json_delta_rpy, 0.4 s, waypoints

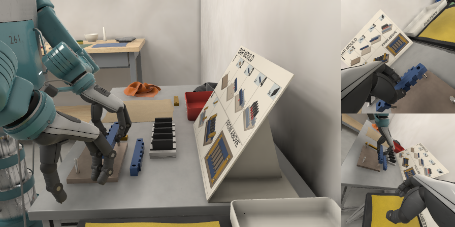R 380 -420 127, 0 0 -100, 65 76 0, 51, tips 15 14 124, 21 80 125, 4 80 125. L 372 -126 76, 0 1 -100, -100 4 0, 13, tips 16 -34 123, 21 -62 125, 4 -62 125. Base. Camera 527 -821 383, 0 94 -34, 100 -1 -3

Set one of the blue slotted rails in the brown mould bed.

{"right": {"position": {"x": -0.1, "y": 0.0, "z": 0.1}, "thumb": {"thumb_x": -0.4, "thumb_y": -0.3, "thumb_z": -0.2}, "index": {"index_x": 0.0, "index_y": 0.1, "index_z": 0.0}, "middle": {"middle_x": 0.0, "middle_y": 0.1, "middle_z": 0.0}}, "left": {"position": {"x": -0.3, "y": -1.9, "z": 0.5}, "rotation": {"roll": -0.3, "pitch": 0.1, "yaw": 0.2}, "grip": 0.00, "thumb": {"thumb_x": 2.0, "thumb_y": -22.1, "thumb_z": -9.0}, "index": {"index_x": -0.6, "index_y": 14.9, "index_z": -5.9}, "middle": {"middle_x": 0.3, "middle_y": 8.1, "middle_z": -3.8}}}
